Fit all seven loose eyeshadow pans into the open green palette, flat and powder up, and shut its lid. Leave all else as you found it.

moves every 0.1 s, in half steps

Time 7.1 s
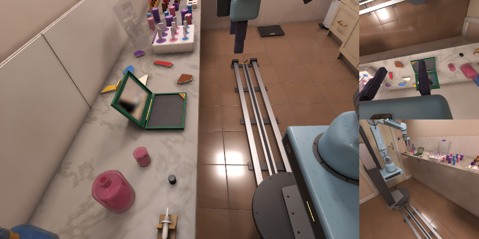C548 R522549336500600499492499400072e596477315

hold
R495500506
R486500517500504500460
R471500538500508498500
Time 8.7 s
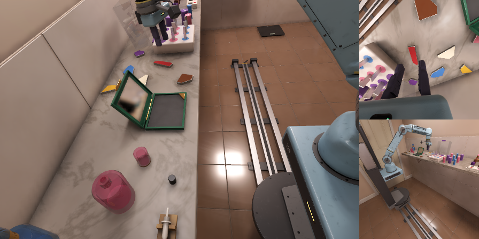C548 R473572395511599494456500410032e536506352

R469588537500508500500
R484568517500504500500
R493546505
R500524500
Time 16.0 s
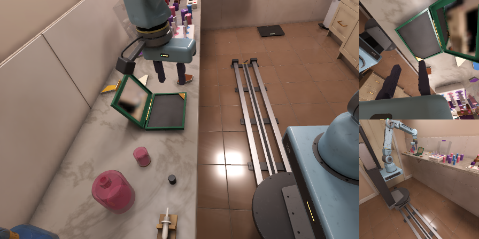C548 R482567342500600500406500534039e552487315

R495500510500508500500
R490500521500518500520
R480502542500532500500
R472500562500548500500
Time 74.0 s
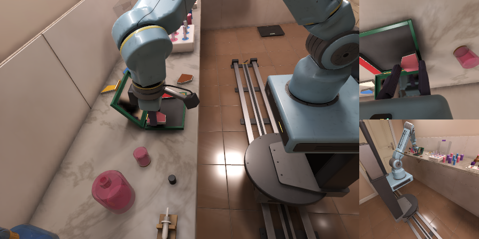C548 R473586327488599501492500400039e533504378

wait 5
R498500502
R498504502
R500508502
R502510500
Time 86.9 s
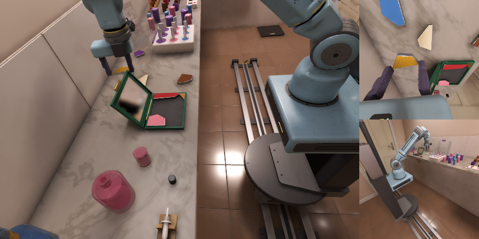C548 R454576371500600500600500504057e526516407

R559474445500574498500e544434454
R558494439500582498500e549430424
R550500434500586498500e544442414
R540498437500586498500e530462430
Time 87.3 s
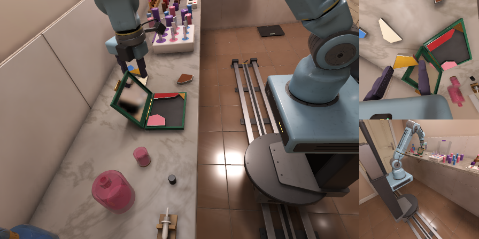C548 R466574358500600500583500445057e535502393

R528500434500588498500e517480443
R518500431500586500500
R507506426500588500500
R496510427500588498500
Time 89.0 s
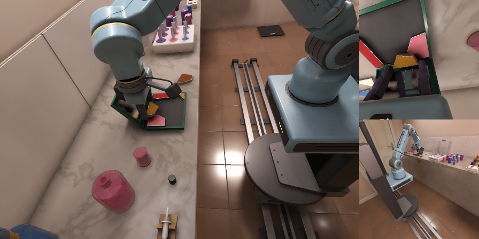C548 R466586333500600499491499400057e532506371

R503500506
R507500513500498500500
R507502515
R507502515
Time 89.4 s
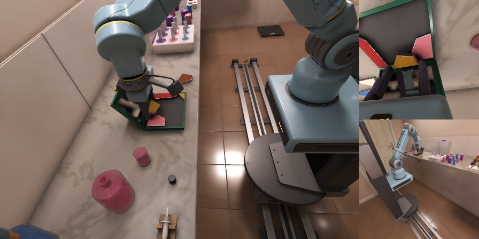C548 R468586335500600499492499400057e533505372

hold
hold
hold
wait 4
R500502500
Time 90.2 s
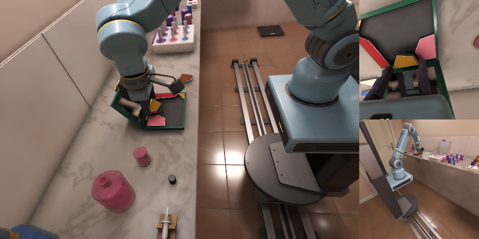C548 R468586336500600499492499400057e533504373

R500506500
R500508500
R500508500
R500506500500498500500
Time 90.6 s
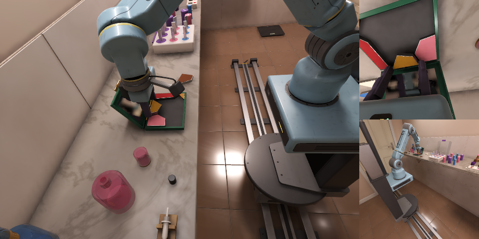C548 R468588336500600499492499400057e533505373

R498504498
hold
hold
hold
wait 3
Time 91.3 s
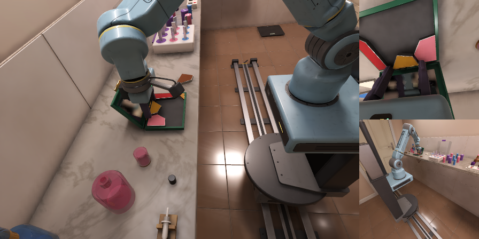C548 R468588336500600499493499400057e532505373

R500500500500500500510
R500500500500500500504
hold
hold
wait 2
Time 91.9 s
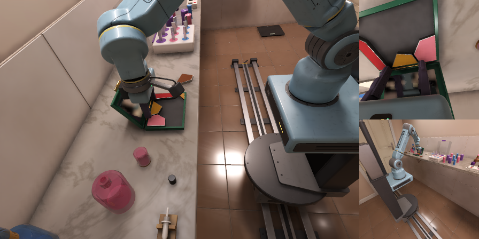C548 R468588336500600499493499400061e532505373

R500490500
R502478500500504500500
R505472508500514500500
R508472523500528500500
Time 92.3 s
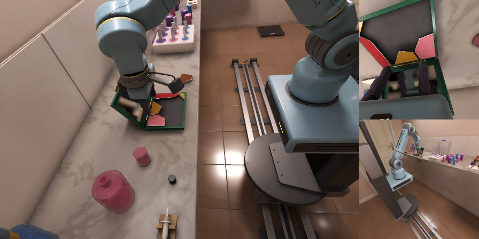C548 R468584336500600499488499401061e534503373

R513482539500548500500e523480516
R513492553500566500500
R511500561500578498500
R506500565500586498500
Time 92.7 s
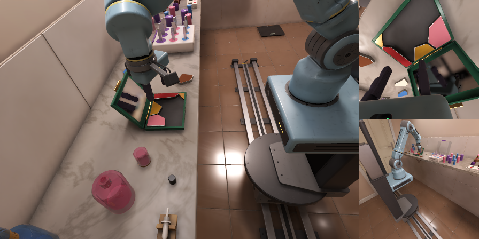C548 R470582346500600499452499413061e539499376

R498500566500588500500
R492500566502588500500
R484502565500586498500
R476502564500588500500
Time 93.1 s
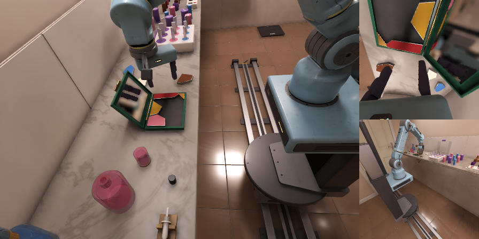C548 R469582362500600500405500470061e541497377

R466502563500588500500
R460502561500588498500
R453502560500586500500e467526507
R451502556502582500500e463530509
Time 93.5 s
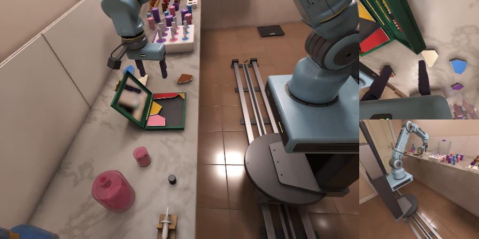C548 R461582375500600500406500535061e536502378

R454506548500570500500
R463512535500552500500
R476514520500530500500
R487514509500514500500
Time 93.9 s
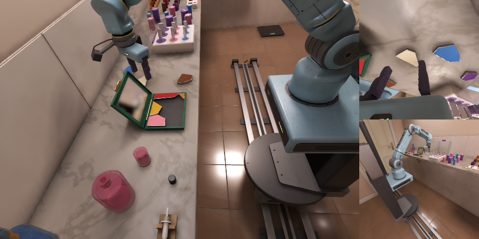C548 R452584383500600500428500570061e529508379

R496508504
hold
hold
hold
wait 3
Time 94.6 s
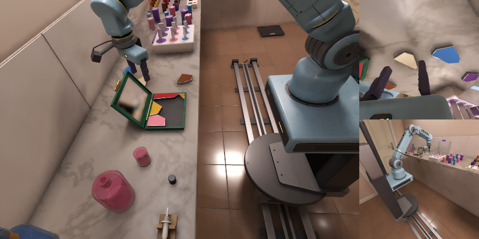C548 R452585383500600500430500571061e528509379

R503504494500500500496
R503508490
R503512486
R503516488
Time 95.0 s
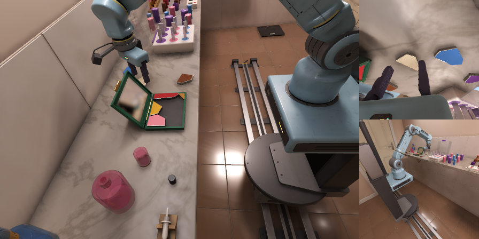C548 R452587381500600500430500571057e528509378

R501518492
R500516498
R500514500
R500508500
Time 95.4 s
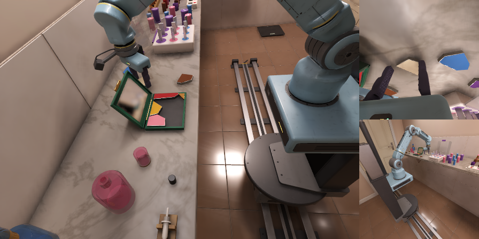C548 R452590380500600500430500571057e527510377

R500504500
hold
R500502500500500500488
hold
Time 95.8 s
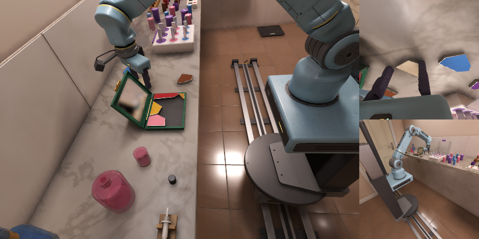C548 R452591380500600500430500571054e527510377

R500500500
hold
R500500500500500500495
hold
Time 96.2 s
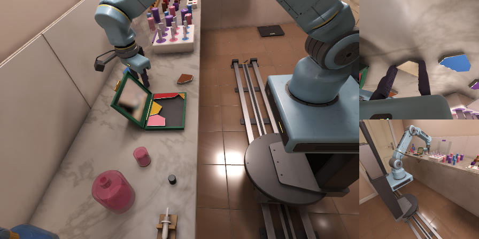C548 R452591380500600500430500571048e527510377

hold
R500488500
R500474500
R502452496500496500500
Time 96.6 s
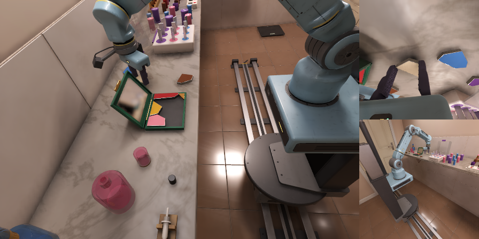C548 R452587380500600500430500571048e528509377

R505436490500488500500
R514436477500472500500
R523448464500454500500
R532470451500436500500
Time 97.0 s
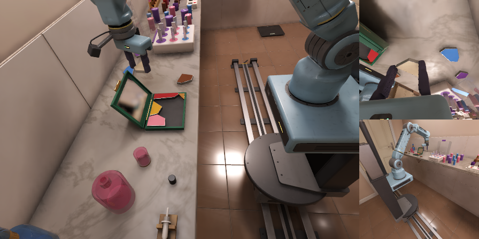C548 R456575374500600500413500550048e533504376

R540486439500424500500
R540496433500418500500
R542498433500416500500
R542500433500416500500
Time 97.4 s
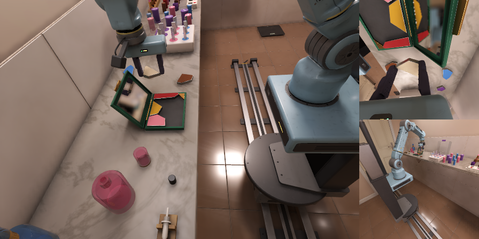C548 R466574360500600500401500488048e540498375

R542500433500418500500
R540510437500422500500
R537522443500426500500
R530542454500442500500e496502502
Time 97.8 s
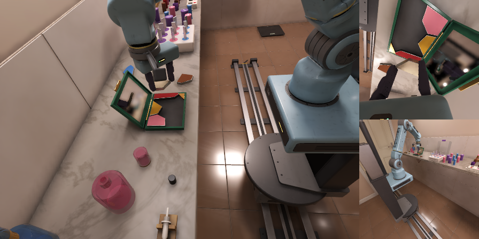C548 R474578347499600500423500436048e544495373

R519554470500462500500
R512548483498478500500
R505530490
R502514498500498500500
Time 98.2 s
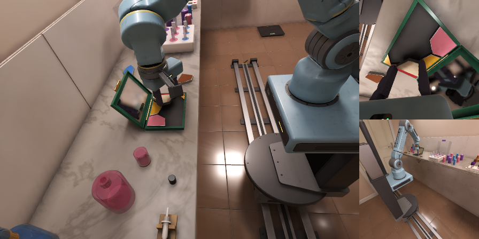C548 R476587344500600499433499426048e542497373

hold
hold
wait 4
R500500502
hold
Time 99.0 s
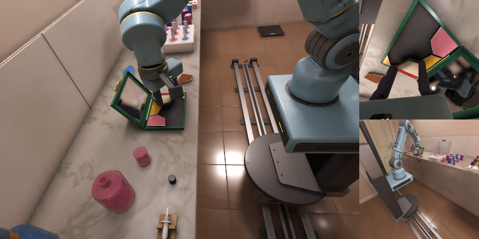C548 R476587344500600500433499426048e541497373

R500502502
R500504502
R500506500
R500508500
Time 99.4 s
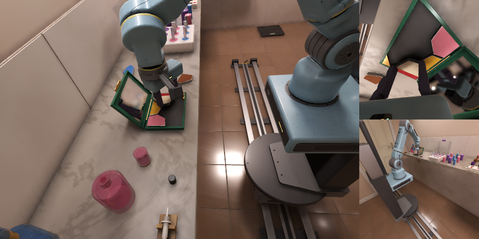C548 R476588344500600500433499426048e541498373

R498506500
R494502501
R494500503
hold
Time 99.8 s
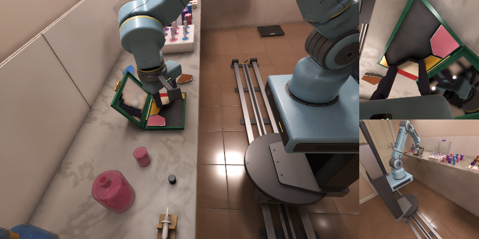C548 R475588345500600500433500426048e540498373

hold
hold
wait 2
R500500500500500500510
R500500500500500500504
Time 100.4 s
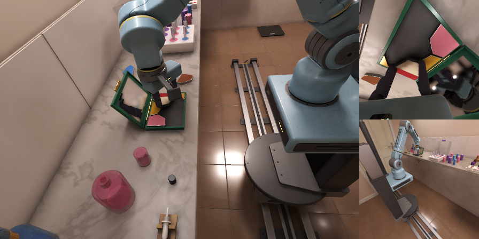C548 R475588345500600499433499426053e540498373

hold
hold
hold
hold
R500488500
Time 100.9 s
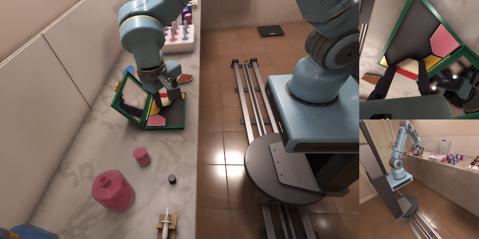C548 R475588345500600500433500426052e540498373

R498474500
R494452503
R489436511502500500500
R477432530504502502500
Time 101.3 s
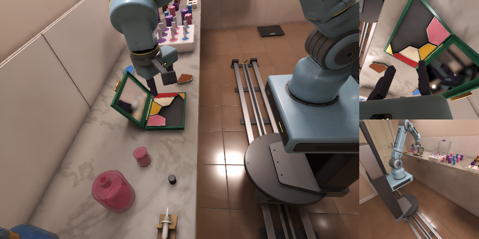C548 R474577346499600500433500426052e543496374

R462440549506504505505
R445462571505508507500
R434482585507508509500
R430496592509508509500
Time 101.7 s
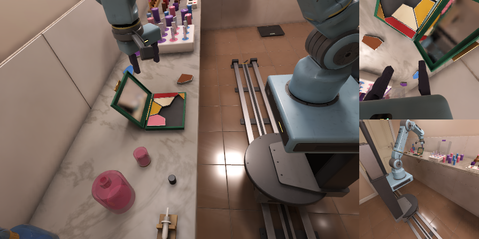C548 R461569362494600505429500430057e541497377

R427500594509510509500
R428502592507510509500
R429506594509508509500
R434522589509508507500
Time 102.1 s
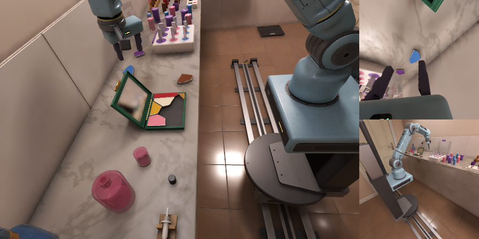C548 R445570383489599513424500435057e532505382

R439538579507508507500
R453556560505506507500
R470564542504504504500
R484552521504502502500
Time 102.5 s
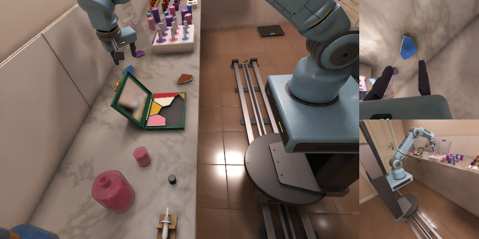C548 R436582394486598517422500438057e523515387

R493532507
R500516500
hold
hold
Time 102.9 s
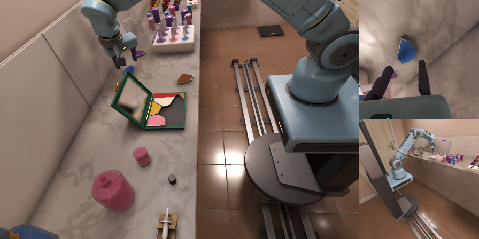C548 R436585395486597518422500438057e521516387

hold
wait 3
R500504498500500500497
R500510498500500500497
R500518498500500500497
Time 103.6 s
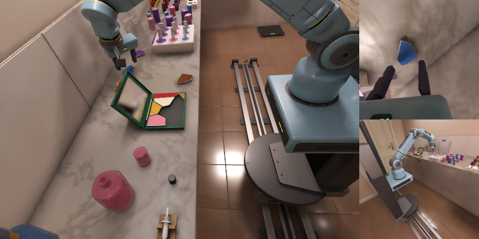C548 R436587394486597518422500438054e521517387

R502522498e497504508
R502518498
R500512500
R500508498
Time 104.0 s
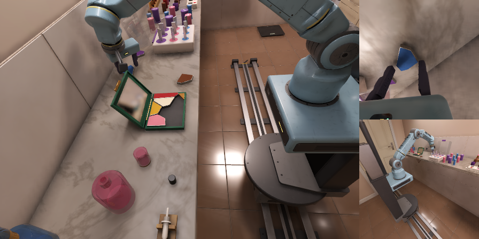C548 R436590394486597518422500438054e521517388

hold
hold
R500500500500500500489
hold
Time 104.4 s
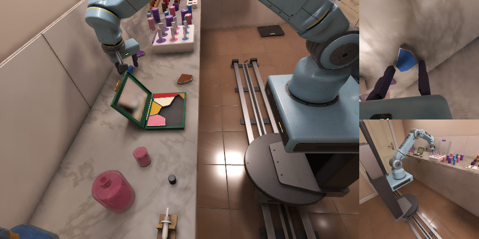C548 R436590394486597518422500438049e521517388

hold
hold
R500500500500500500494
hold
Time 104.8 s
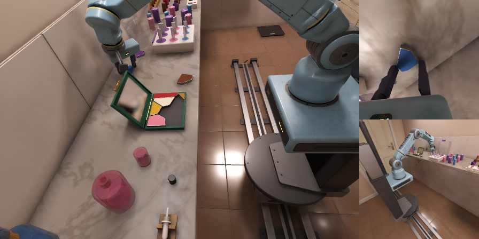C548 R436590394486597518422500438045e521517388

hold
hold
R500488500
R500472498
R505448492
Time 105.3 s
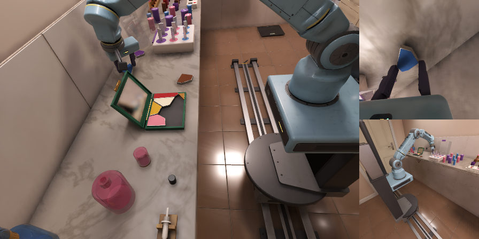C548 R436588394486597518422500438045e521517388

R511432485
R527434468500502500500
R543450448500504500500
R559470427500506500500
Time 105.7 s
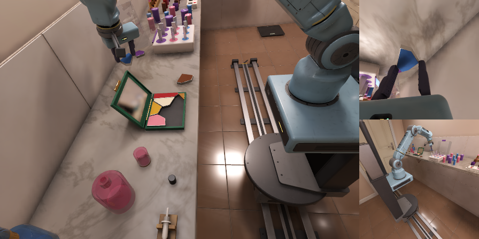C548 R442575387486597518421499439045e528508383

R572488416500506500500
R576498410500506498500
R576498408500508498500
R576500408500508500500
